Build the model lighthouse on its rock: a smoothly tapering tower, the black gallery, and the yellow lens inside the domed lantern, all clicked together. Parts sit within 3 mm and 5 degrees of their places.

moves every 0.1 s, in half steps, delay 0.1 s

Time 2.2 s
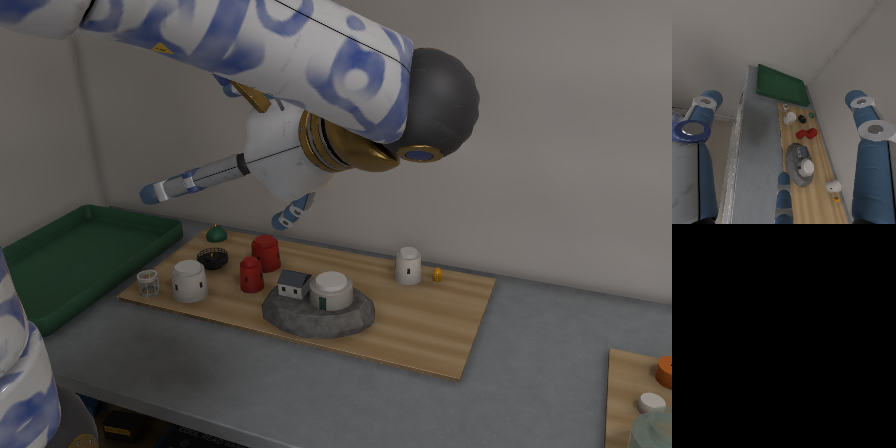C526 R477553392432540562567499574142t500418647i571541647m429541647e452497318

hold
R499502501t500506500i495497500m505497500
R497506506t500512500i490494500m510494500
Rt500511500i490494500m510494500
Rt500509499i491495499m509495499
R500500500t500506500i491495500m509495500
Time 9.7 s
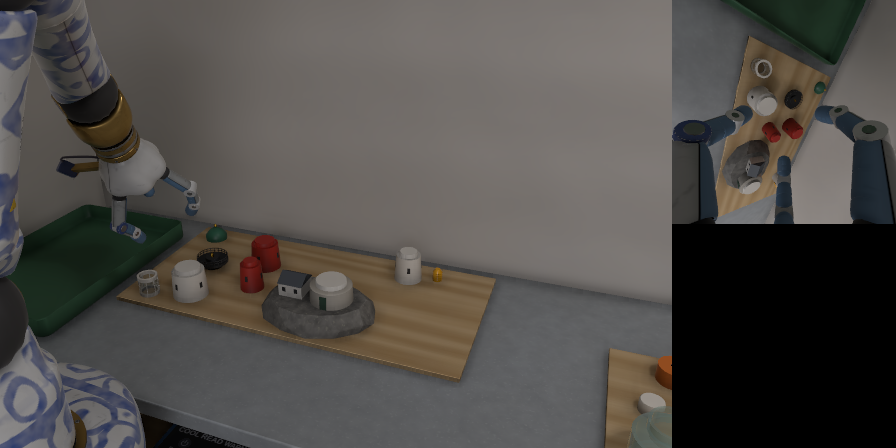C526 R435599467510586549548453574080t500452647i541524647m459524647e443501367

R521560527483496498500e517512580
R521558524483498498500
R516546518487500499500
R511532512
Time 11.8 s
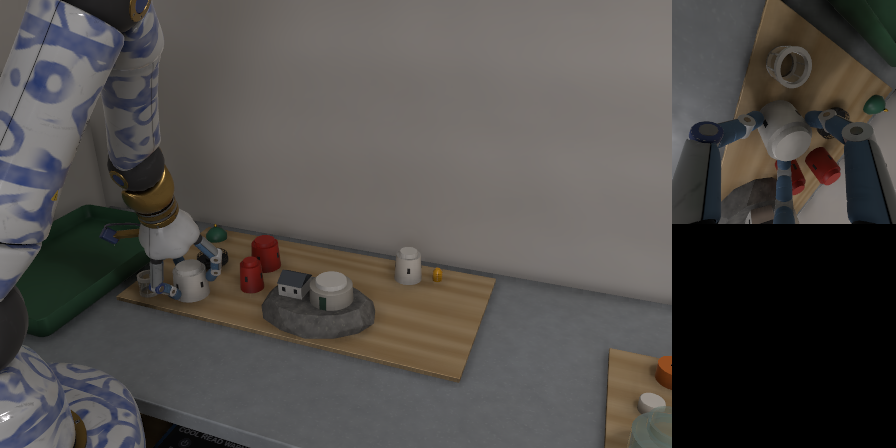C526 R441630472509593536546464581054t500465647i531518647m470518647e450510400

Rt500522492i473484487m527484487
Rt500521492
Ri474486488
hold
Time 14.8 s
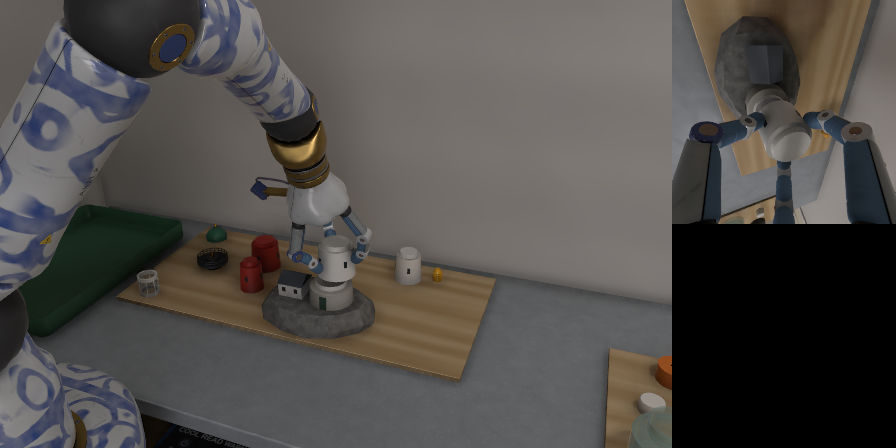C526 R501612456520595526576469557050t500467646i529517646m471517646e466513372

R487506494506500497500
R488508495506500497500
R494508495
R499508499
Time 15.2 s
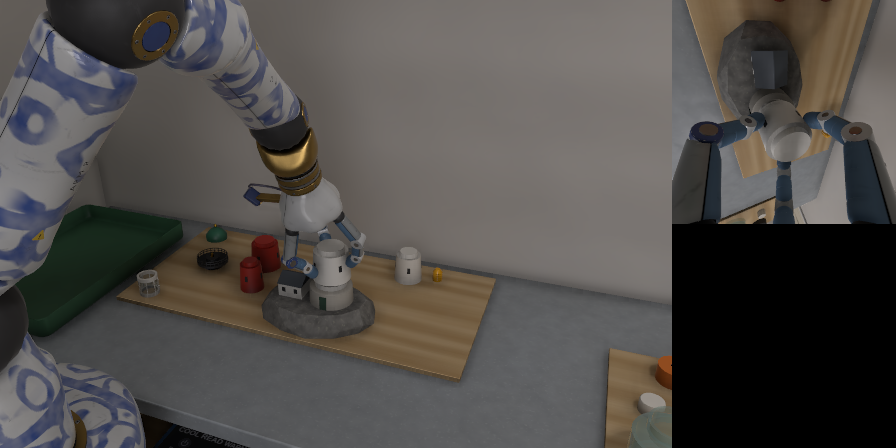C526 R499614455522593529575465556050t500467646i529517646m471517646e463511372

R500508500
R500508500
hold
R500502500t500519493i474487489m527487488
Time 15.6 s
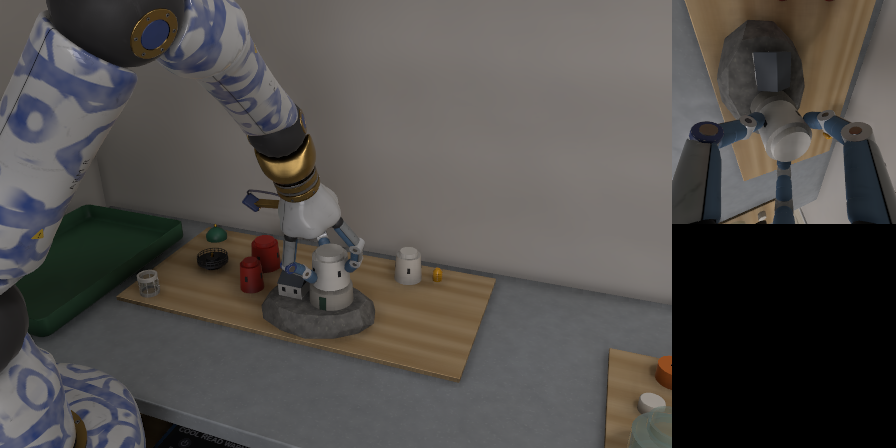C526 R499615455522593529575465556050t500467646i529517646m471517646e464511372

hold
hold
R500506500t500523491i470485485m531484484
R500512500t500528487i464481479m537481478
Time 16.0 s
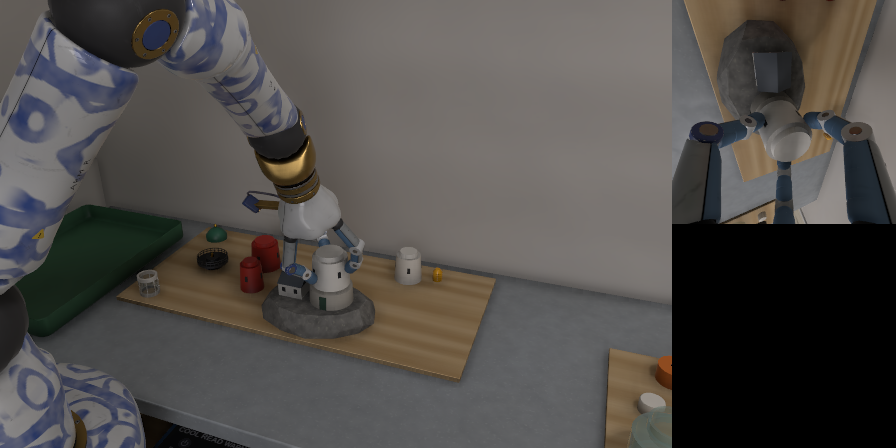C526 R499616455522593529575465556050t500468646i529517646m471517646e464511373

R499514499t500529487i463480478m538480477
R500516500
R500520500t500526488m537478477
R503522500t500527488i463477478m536477478
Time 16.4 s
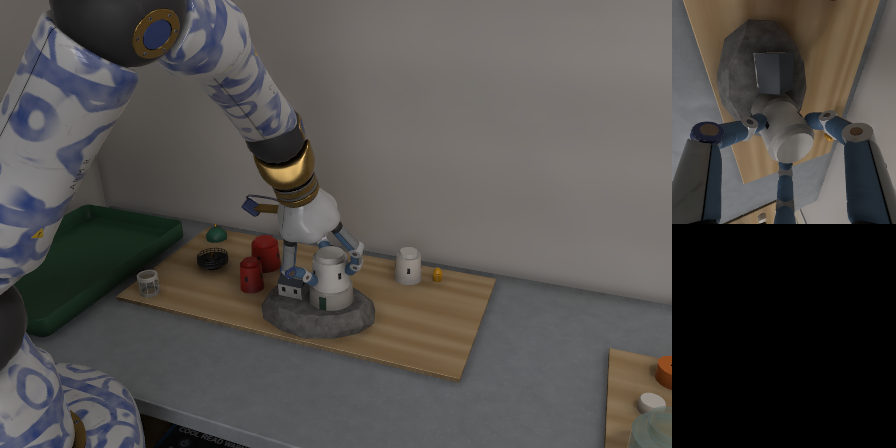C526 R498617455523593529575465556049t500470645i529519646m472519646e464511373

R503520500
hold
hold
R501510501
R501500501
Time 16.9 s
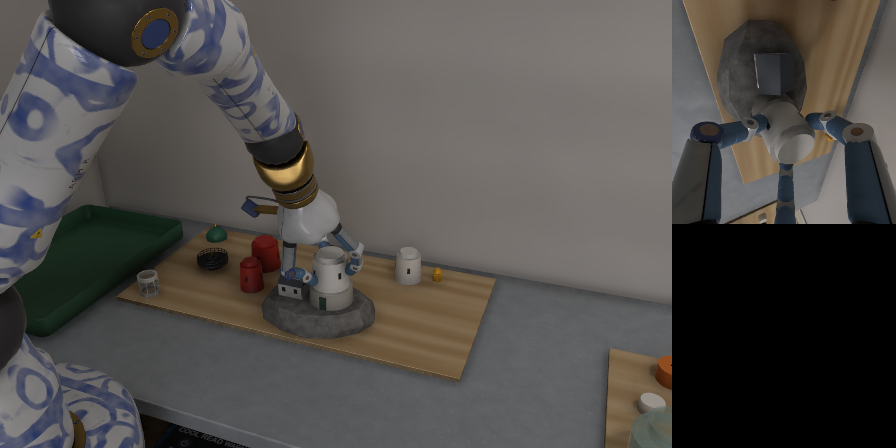C526 R498617455523593529575464556049t500471644i529519646m472519646e464511374

R500496500
R500494500
hold
hold
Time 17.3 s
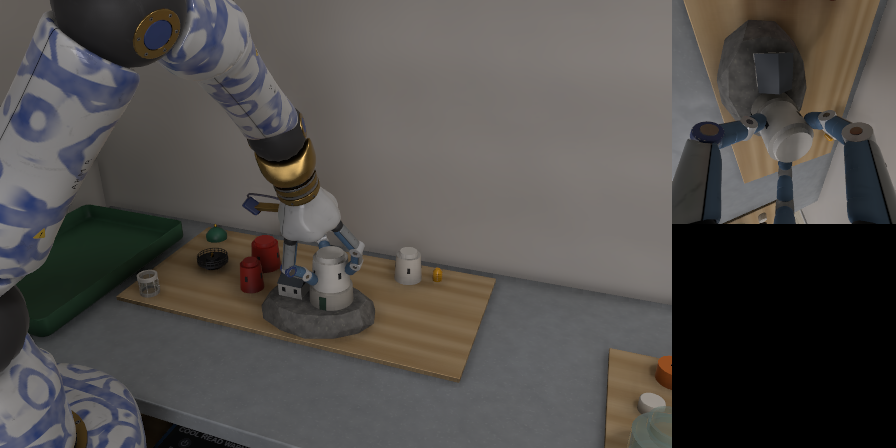C526 R498617455522593528575465556049t500469645i529517646m472518646e464511373

R500498500500500500500
hold
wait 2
R500500500500500500500
hold
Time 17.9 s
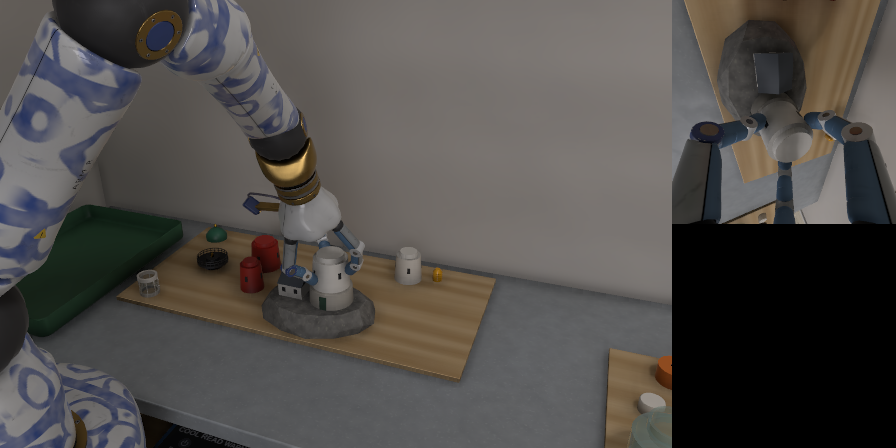C526 R498617455522594528575466556049t500469645i529517646m472518646e464511373

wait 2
Ri465480480m535480480
R499498499t500514495i482489493m518489493
R499496499501500499500t500499500i500500501m500500501
Ri501500500m499500500
Rt500499500i501500500m499500500
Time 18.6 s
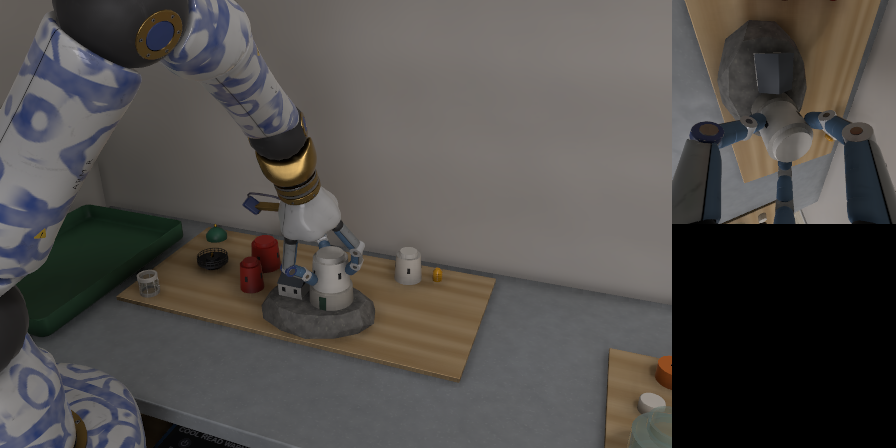C526 R498616455522594528575466556051t500468645i529518647m471518647e464511373

R500498500t500498500i501500499m499500499
Rt500497500i502501499m498501499
Rt500493501i505503500m495503500
Rm495502500
Rt500495500
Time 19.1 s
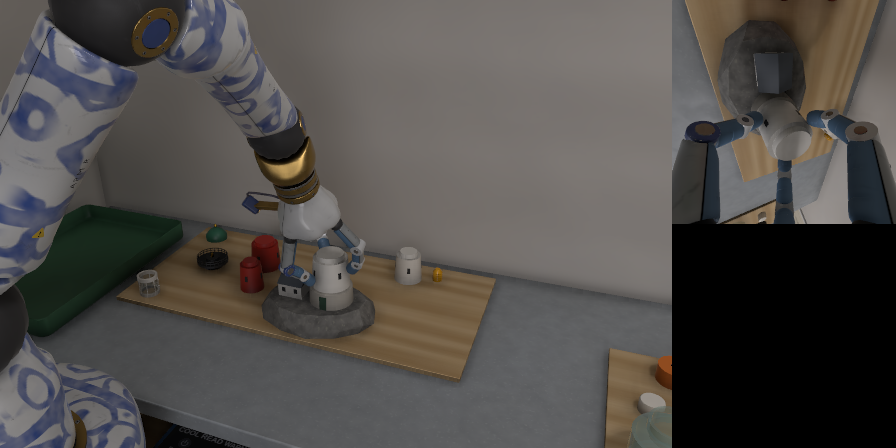C526 R498616455522593528575465556062t500462646i534520646m466521646e464511373

Rt500497500i501500500
hold
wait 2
R500490500t500497500i503501500m498501500
R497476500501500499500
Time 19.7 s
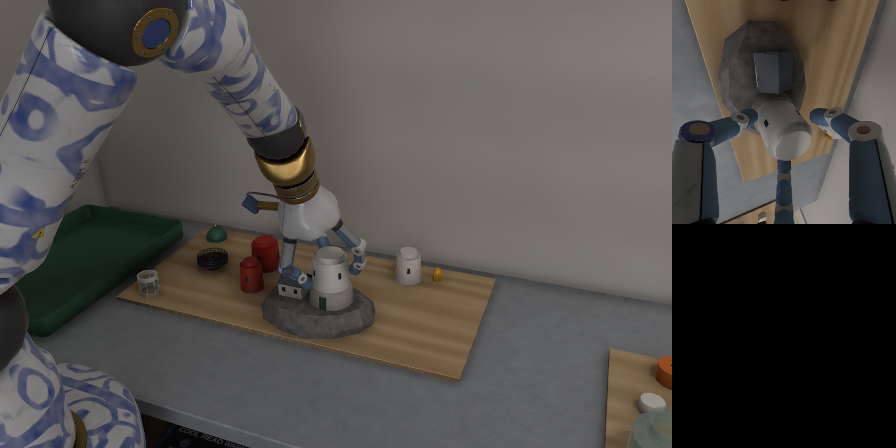C526 R498616455522593528575465556068t500458646i536521647m464521646e464511373

R490460505506500497500
R484450512508500494500i501501500
R469450526518500489500
R454460542526500486500
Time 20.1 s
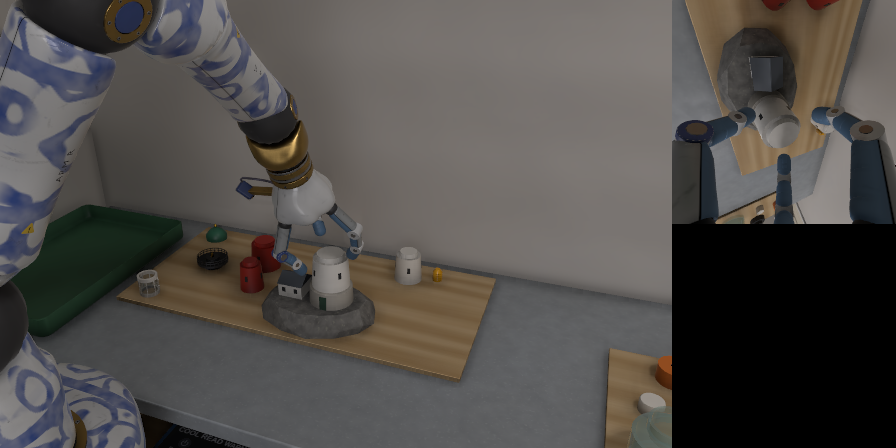C526 R496607457525591533574460554072t500455646i538522647m462522646e454505371

R441480557526500489500
R438498568522498496500e454486548
R443512575514496505500e495504550
R446522578506496511500e529520551
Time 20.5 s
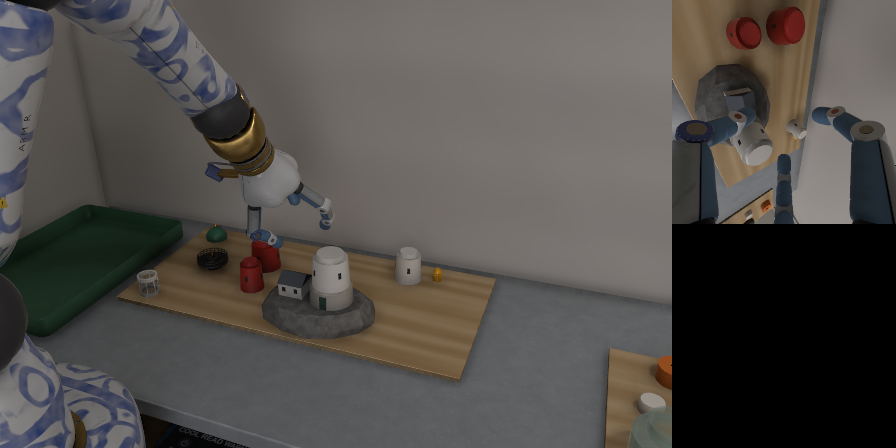C526 R486603468531583547571447547073t500455646i538522647m462522646e444502378

R452528580495498514500e561536555
R456530582485498516500
R463532574482498516500
R468534563486500512500
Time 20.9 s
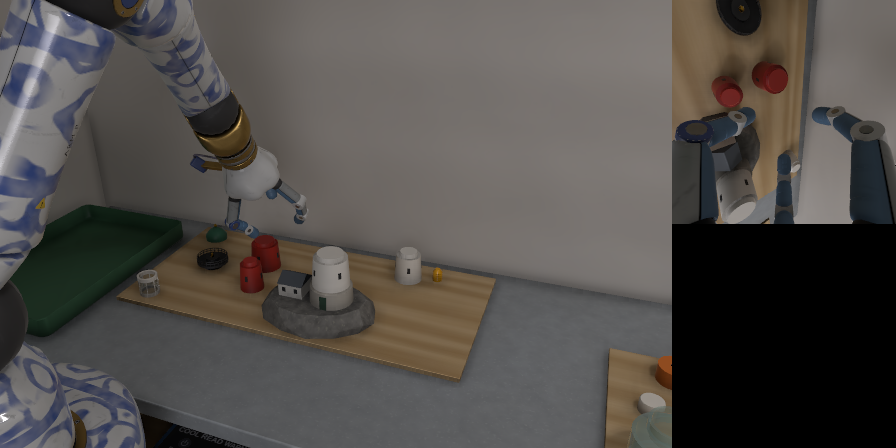C526 R475609485522587545575455549073t500455646i538522647m462522646e455509390

R477530544493500507500
R486524528
R495514512
R497506503
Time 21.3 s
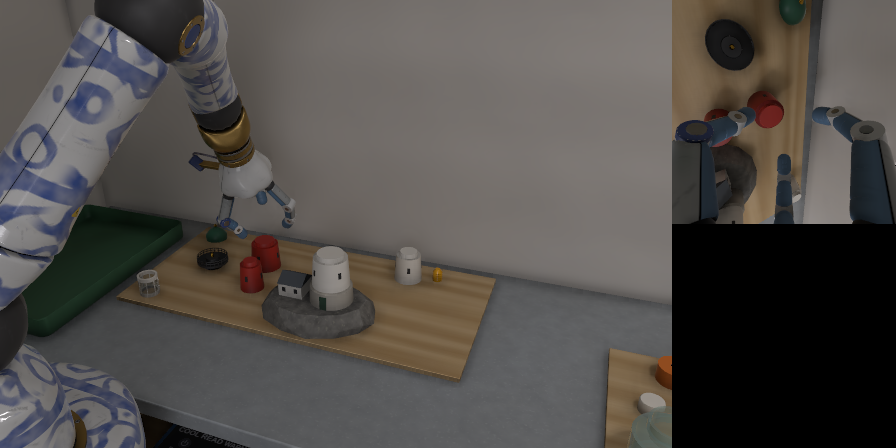C526 R470616495517591539577464552073t500455646i538522647m462522646e461517401

hold
R501500499500500500500
hold
hold
R500516497t500502500i498499500m502499500
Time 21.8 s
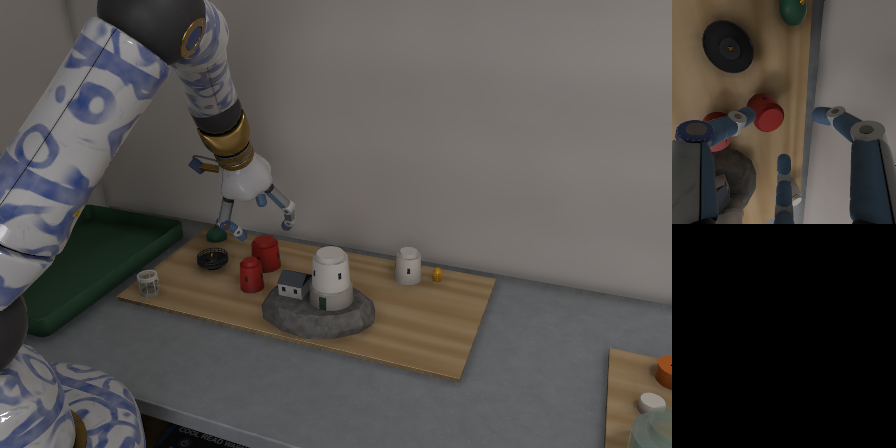C526 R470617495517591539577463552073t500455646i538522647m462522646e461517401

R500536497t500505500i496497500m504497500
R500550497
R500552497t500505500i496498500m504498500e505518521
R500544497t500504500i495498500m504498500e507516519
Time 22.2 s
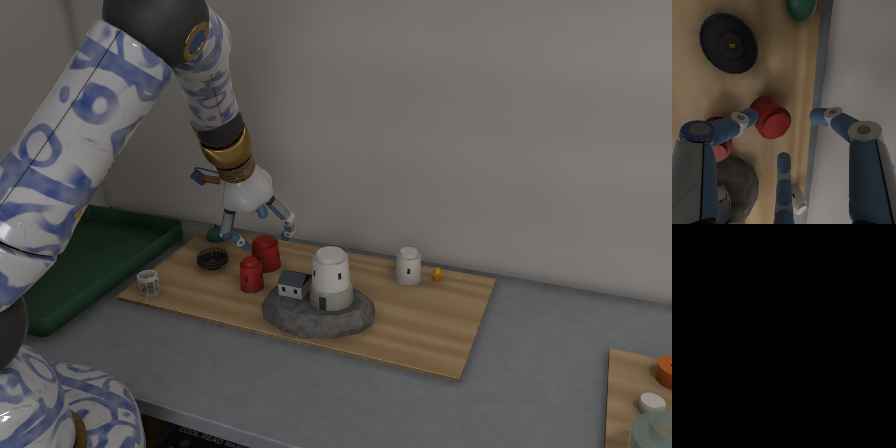C526 R470623495517591539577463552065t500459646i536520647m465520646e462519404

R500534497t500504500i495498500m504498500e504512517
R499520499t500504500i496497500m504498500
R501510499t500504500i496497500m504498500
Rt500504500i496497500m504498500
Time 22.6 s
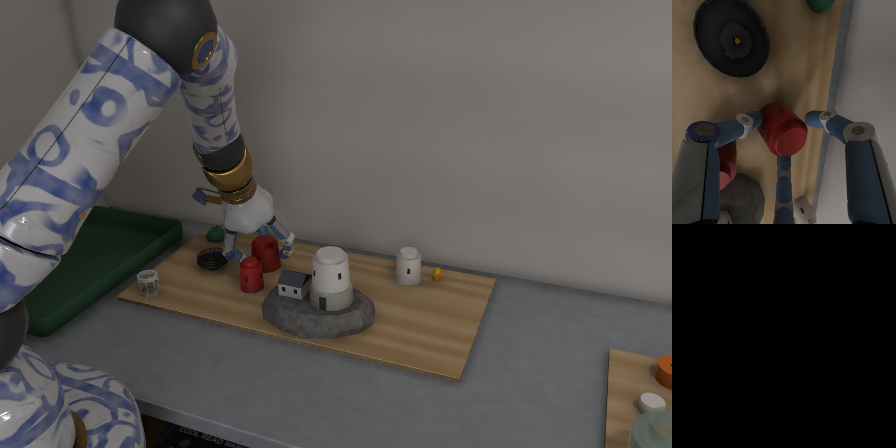C526 R470631495517591539577463552055t500464646i530518647m469518646e463521408

R500500500t500504500i495498500m504498500
Rt500499500i499500500m504498500
Rt500504499i494496498m505497498
Rt500512496i484490493m515491494
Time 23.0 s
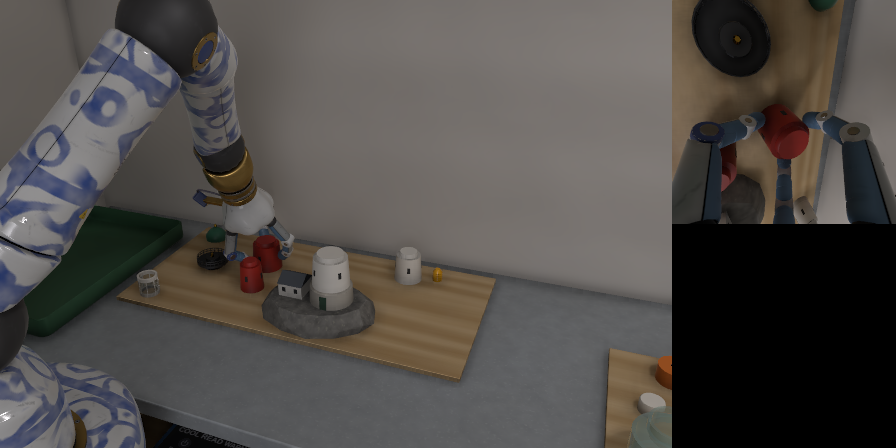C526 R470631495517591539577463552049t500467646i528516647m473516647e463521408

Rt500520493i475486488m523486489
Rt500521492i474486487m524486488
Rm524486488
R500498500i476486488
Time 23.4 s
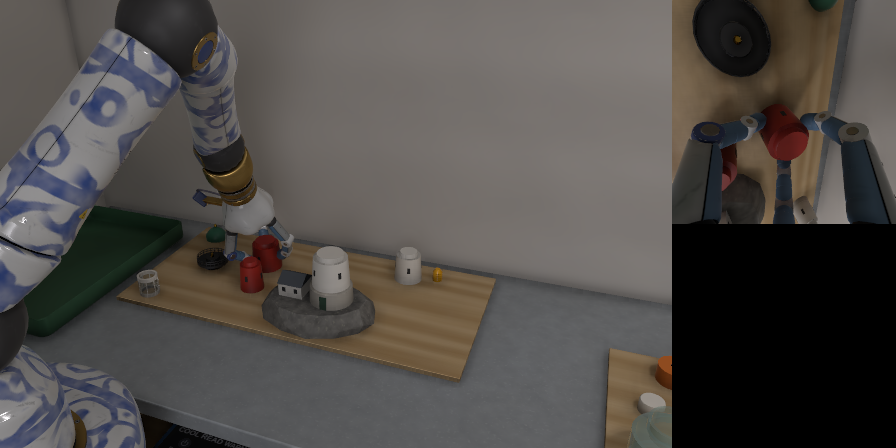C526 R470631495517591539577463552045t500469646i525515646m473515646e463521408

R503480500
R507460498503502500500
R515438489508504497500
R524424479514506494500
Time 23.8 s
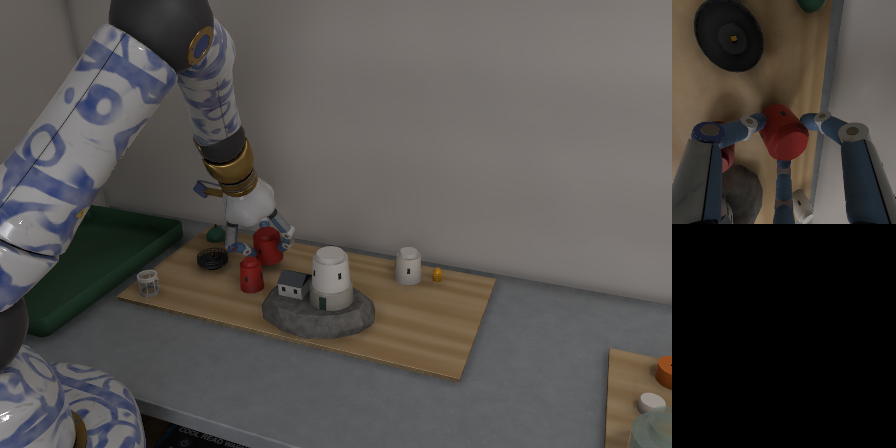C526 R471625494517590540577462551045t500469646i525515646m473515646e462520405

R538422458519508491500
R548430441521512489500
R553438432514514491500e451454429
R556446426503514497500
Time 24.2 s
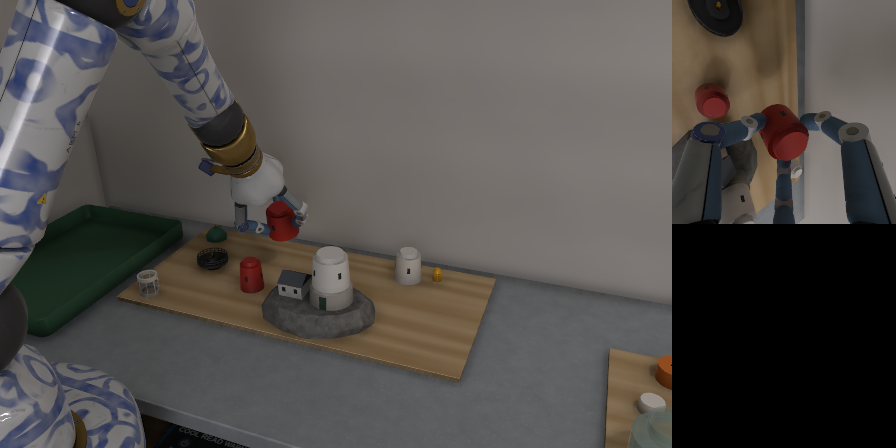C526 R480609485527582550578451539045t500469646i525515646m473515646e452508393

R563458422489514503500
R558464421479512511500
R553474424475510515500
R549482431477508517500
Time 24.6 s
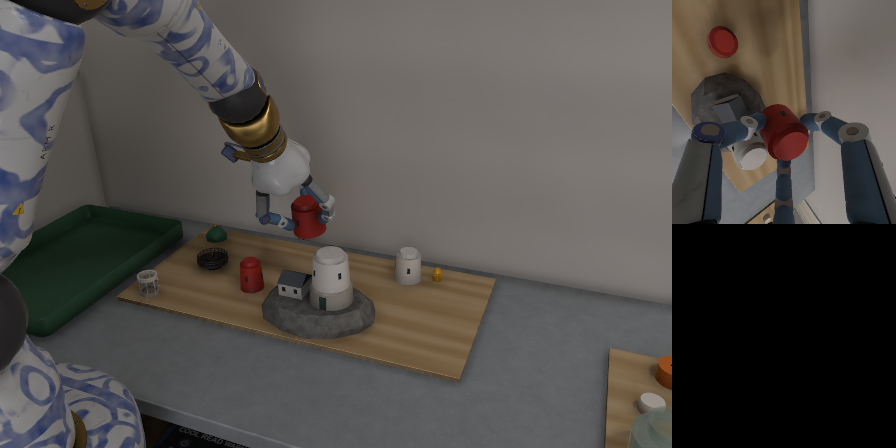C526 R492600468528587540583457536045t500469646i525515646m473515646e451504377

R540494444482504514500
R528504458489502509500e526514475
R517510475i477486489
R508512488
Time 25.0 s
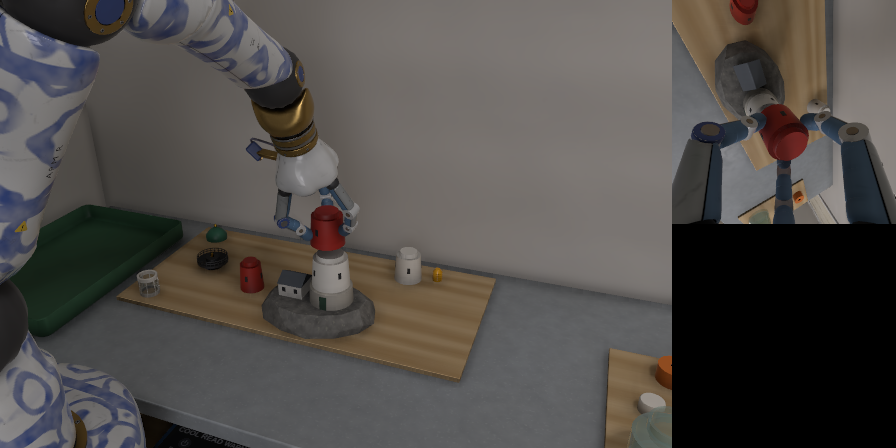C526 R499600456521593530587468537045t500469646i525515646m473515646e457507370

hold
R500502500
hold
hold
R500500500
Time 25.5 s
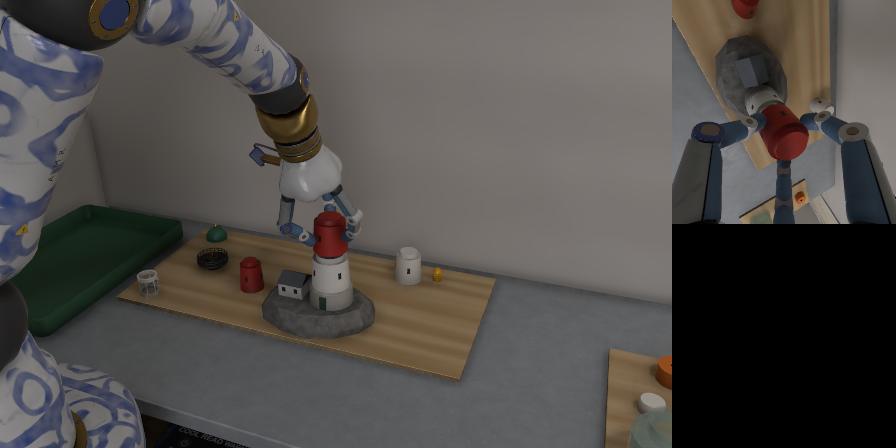C526 R499601455521593530587468537045t500469646i526514646m474515646e458507369

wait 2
R497504497503500497500
R496508496506500497500
R496510496
R499510499501500499500
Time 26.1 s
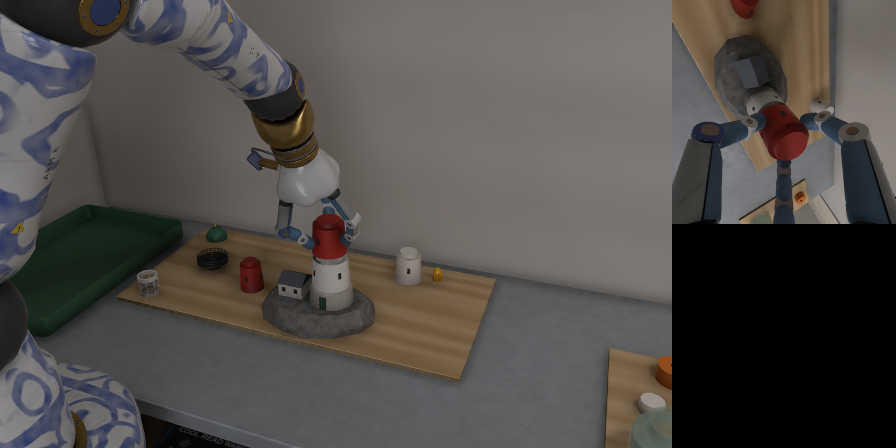C526 R499602455522592532587466536045t500469646i526514646m474515646e456507369

R500508500
R499506501
R500504500
hold
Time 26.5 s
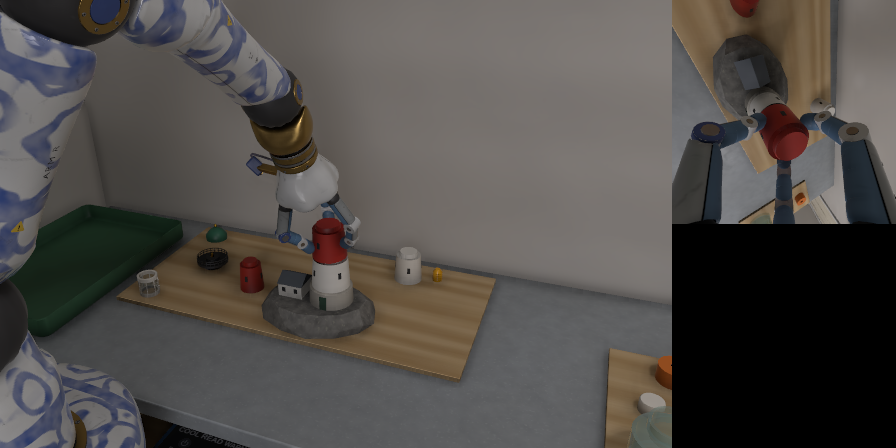C526 R499604455523592532587466536044t500469646i526514646m474515646e456507369

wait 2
R500500500t500527488i468482482m533480480
R501502501t500529486i466481480m534479478
R501504501i466480479m535479477
R500506500
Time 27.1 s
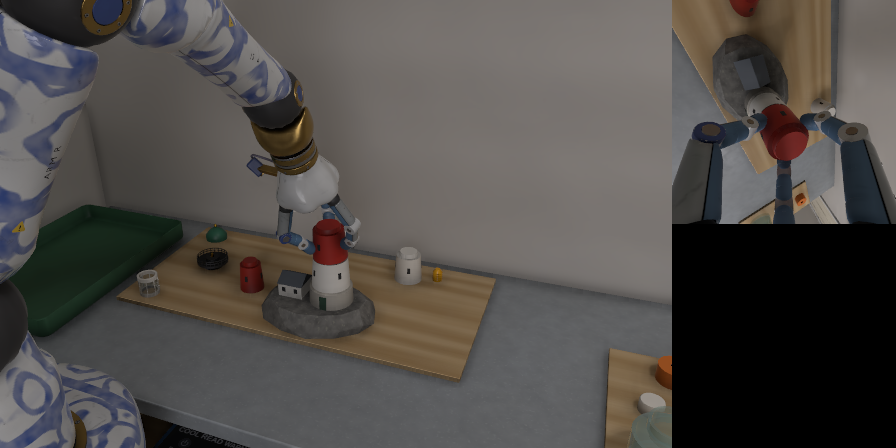C526 R499604455523592532587466536043t500470646i525514645m474515646e457507370

R500508500
R500512500
R500514500
R500518500
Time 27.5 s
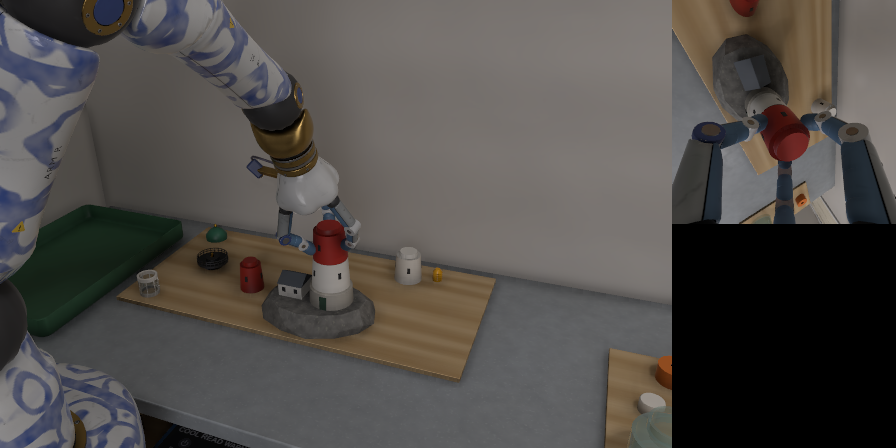C526 R499605455523592532587466536043t500471645i525515645m474517646e457507370

R501520501
R503520500t500526488i465479477
R503520500
hold
hold
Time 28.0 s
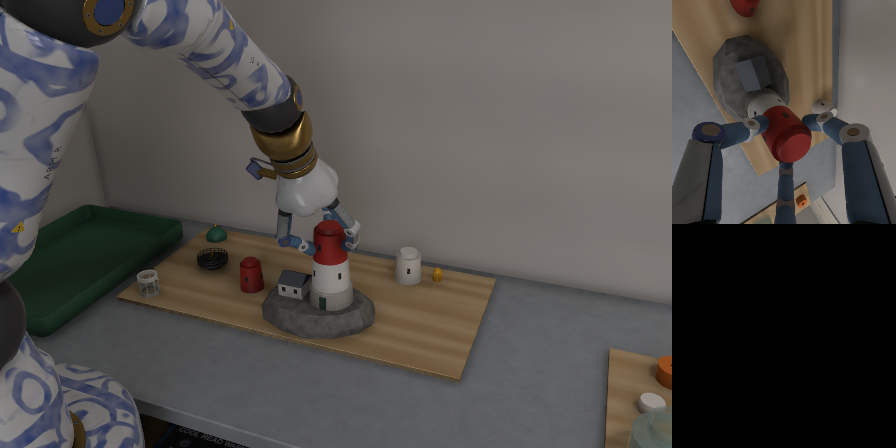C526 R498606455523592532587466536043t500473644i526517646m474518645e457507370

R503508500
R501500501
R501496501
R499494501
R499494501m535478478
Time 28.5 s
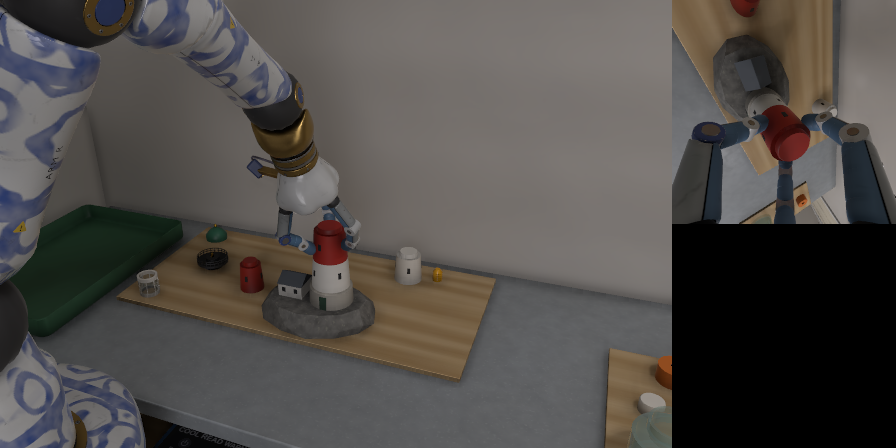C526 R499605455523592531587466536043t500472644i526516646m474517646e457507370

hold
hold
R500500500500500500500
hold
R499498499
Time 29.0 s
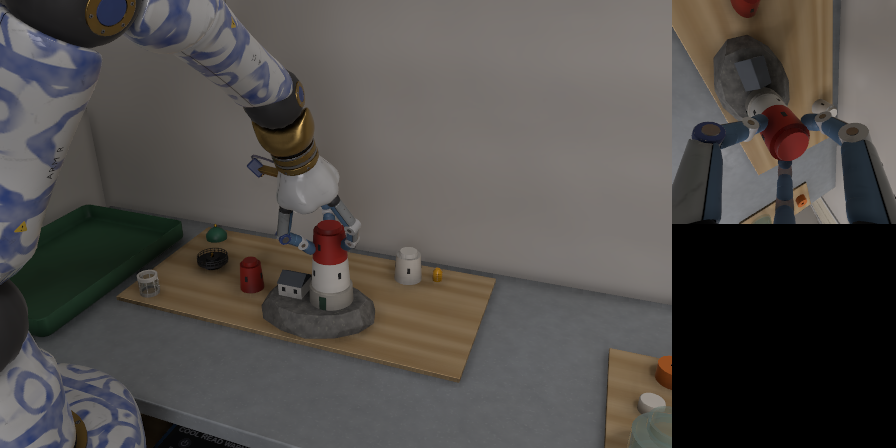C526 R499605455522592531587467537043t500471645i525516646m474517646e457507370

hold
Rt500517493i477487489m523486489
R499496499t500503499i496497499m504497499
R499494499503500497500t500499500i501500500m499500500
Rt500499500i501500500m499500500
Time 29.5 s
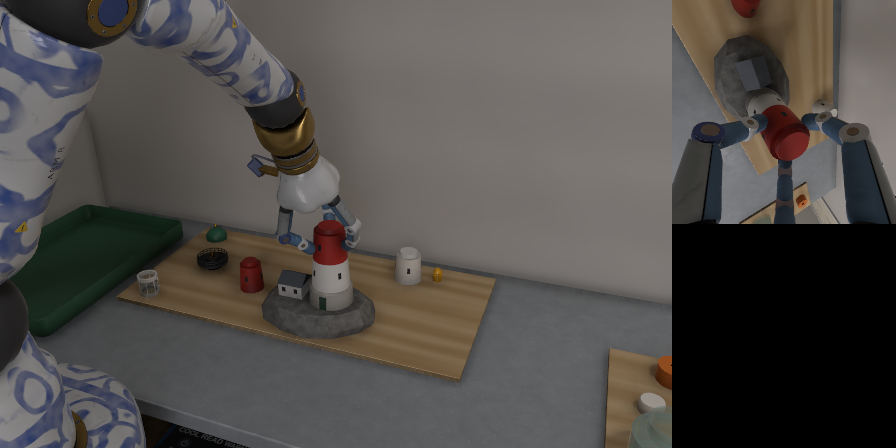C526 R499605455522592531587466537047t500470645i527516647m472518646e457507370

Rt500499500i501501500m499501500
Rt500498500i501501500
Rt500493501i506504500m495503500
Rt500492501i507503500m494502500
Ri505502500
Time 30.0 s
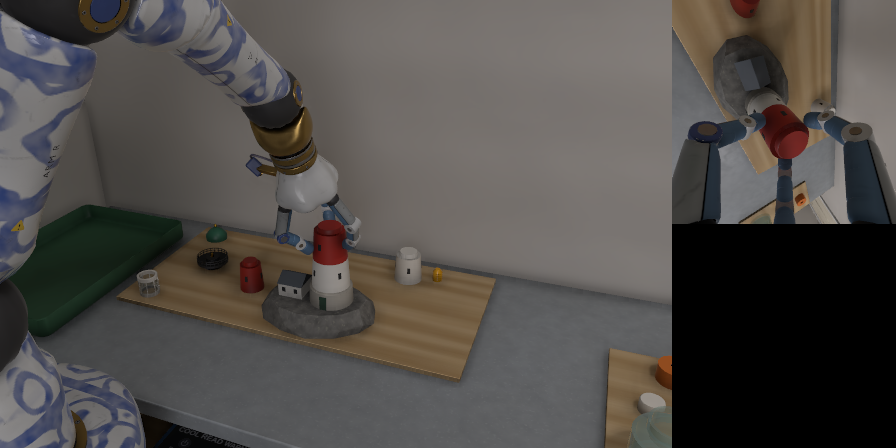C526 R498604455523592532587466536053t500467645i530518647m470519647e456506370

Rm498500500
Rt500498501
hold
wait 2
R499488501t500498500i502501500m498501500
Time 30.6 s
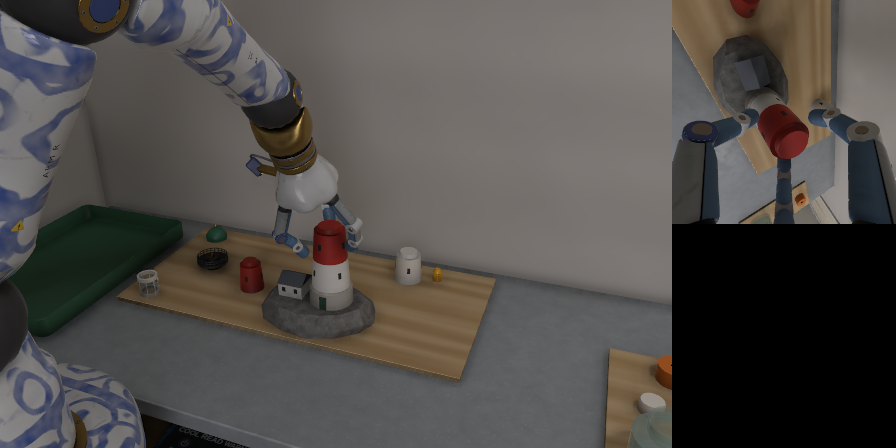C526 R498604455523592532587466536064t500460647i534520647m465520647e456506370

R500474503
R497454506504502496500i502501500
R496442513510504492500
R505446534519506485500
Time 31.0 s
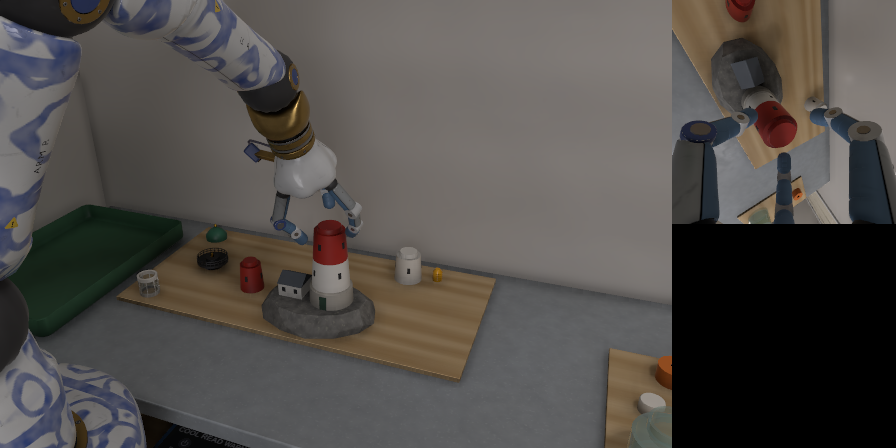C526 R498597456525591534586463535068t500458647i536521647m464521647e453505369

R520462553524508479500
R540492563526510480500
R557522565522510485500e526516558
R570544563511510494500e561534561
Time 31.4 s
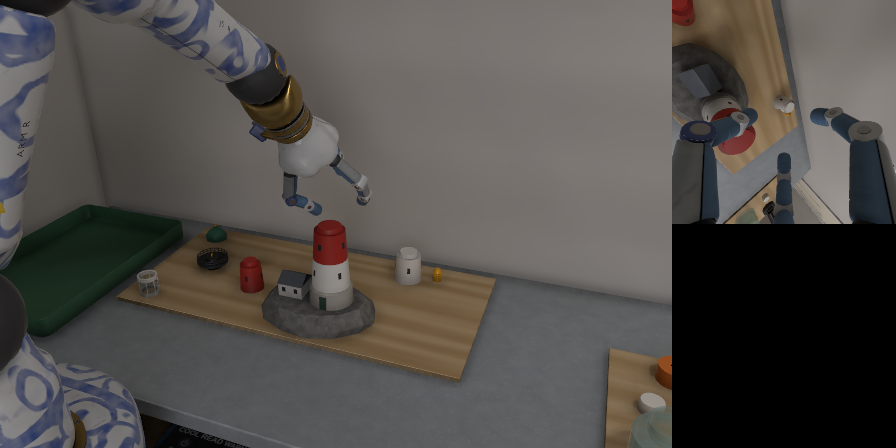C526 R507593469540579546582446520068t500458647i536521647m464521647e449503377

R576554556500510503500
R582558547489512512500
R580562540481510518500
R572562533480508519500
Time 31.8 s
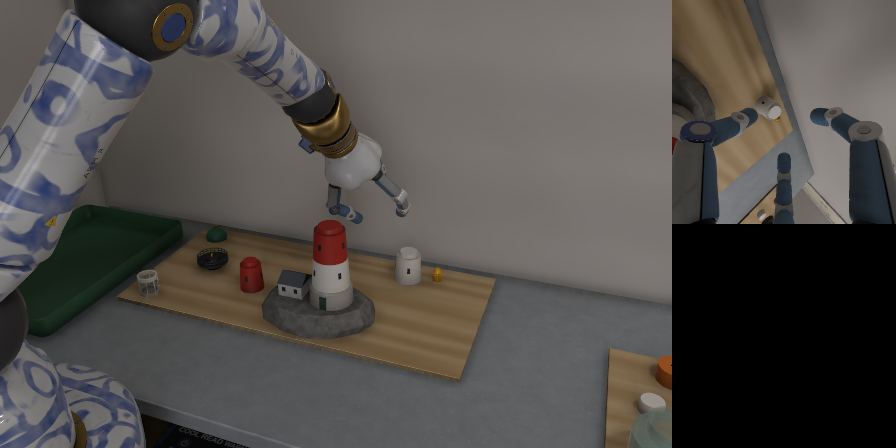C526 R523605479537585538587454518068t500458647i536521647m464521647e469518388

R562560524484506518500
R546550515489504512500
R527536509
R512520505
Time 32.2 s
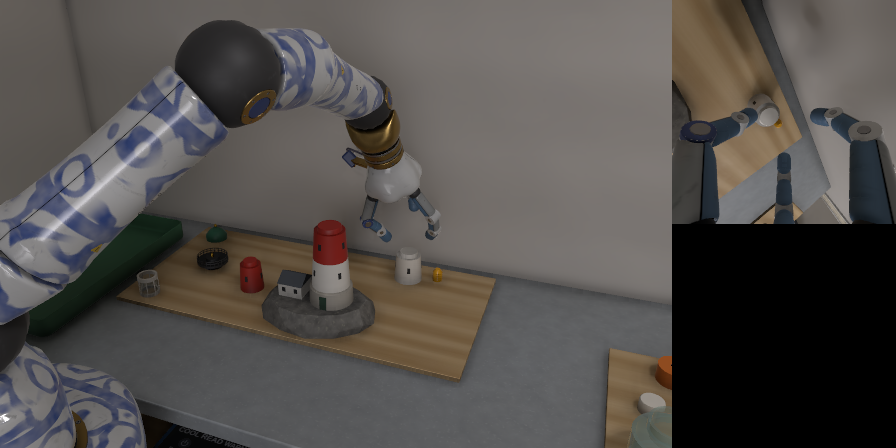C526 R533615483530591529591464519068t500458647i536521647m464521647e479531395

R506510500
hold
hold
hold
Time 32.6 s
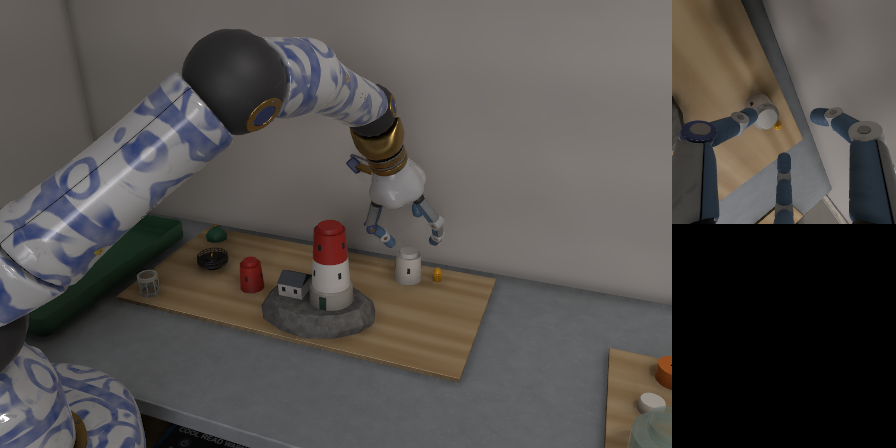C526 R533617483530591530591464518068t500458647i536521647m464521647e480532396

R494516497t500505500i496497500m504497500
R491534495
R491548495t500506500i496497500m504497500e507512504
R491554495t500506500i495498500m504498500e510518507
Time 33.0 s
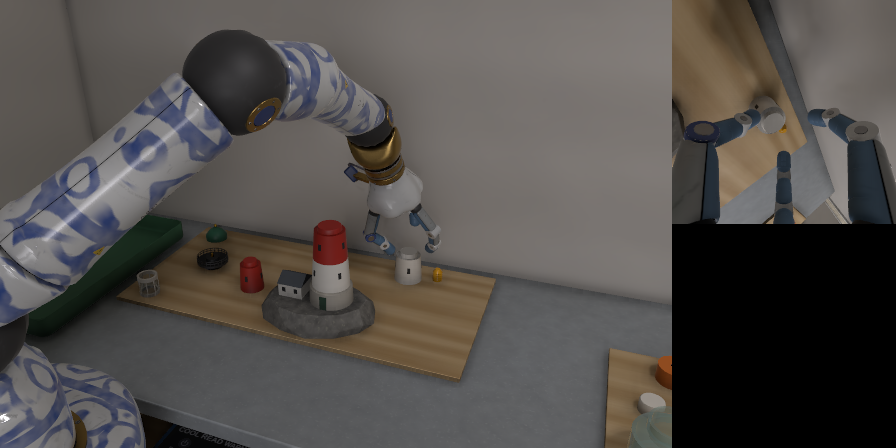C526 R532623482530591530591463518059t500463647i533519647m467519647e480533396

R496548496t500506500i495498500m504498500
R497534500t500506500i495498500m504498500
R500520500t500506500i496497500m504498500
R500510500t500506500i496497500m504498500
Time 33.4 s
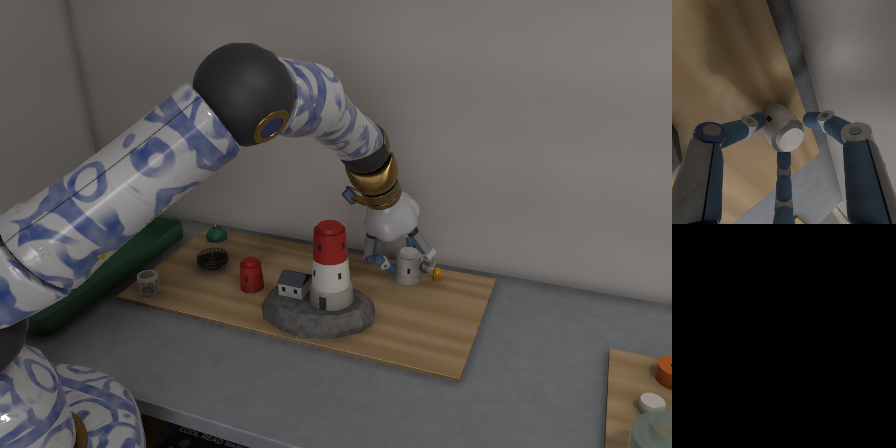C526 R531630482530591530591463518048t500470647i528517647m471516647e481536397

Rt500506500i496497500m504498500
Rt500500499i499499500m504498500
Rt500507497i490494496m509494497
Rt500515494i480488491m518489492
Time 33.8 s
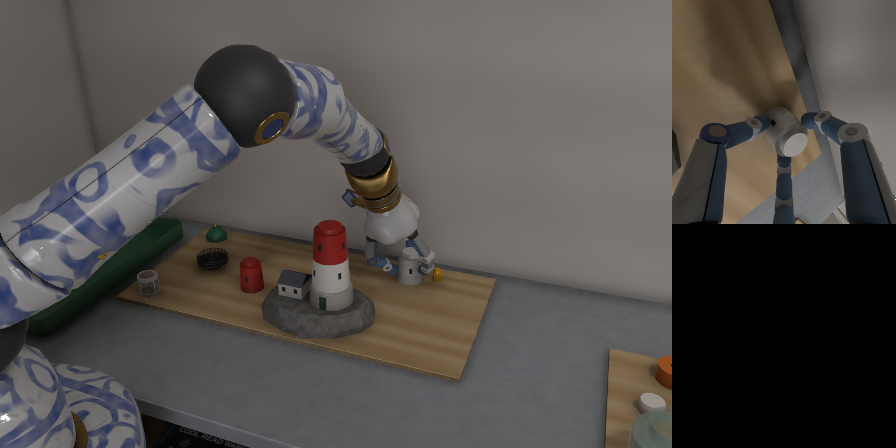C526 R531631482530591530591463518041t500473646i526515647m474515647e482536398

Rt500520492i475486488m523487488
Rt500521491i475486487m525486487
Rt500514494i482490492m518490492
Rm517490492
